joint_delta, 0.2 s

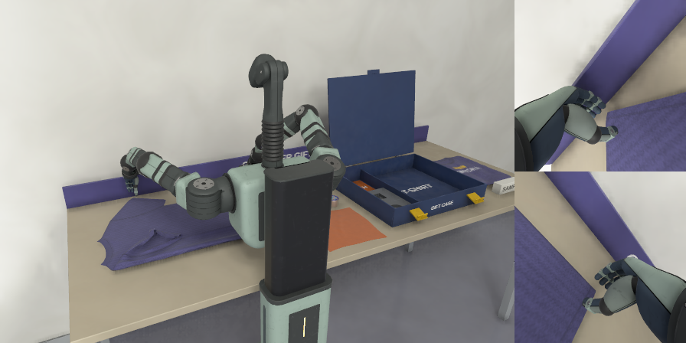R joints 120 18 36 93 33 10 -16, 604 -149 45, 0 1 -100, 100 0 0, 36, tips 12 15 104, 18 64 106, 3 64 105, -10 64 102. L joints 98 24 43 34 30 -24 -54, 722 341 51, 0 -1 -100, -100 0 0, 36, tips 13 -15 104, 18 -64 105, 3 -64 106, -11 -64 102. Torso joints 661. Base. Camera -909 491 813, 84 -38 -40, -42 -91 -1

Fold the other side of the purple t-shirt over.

R474496492496484522500501t500500500i500500500m500500500r500500500 L462486494460475490507500t500501501i500501500m500501499r500500500 B500500500
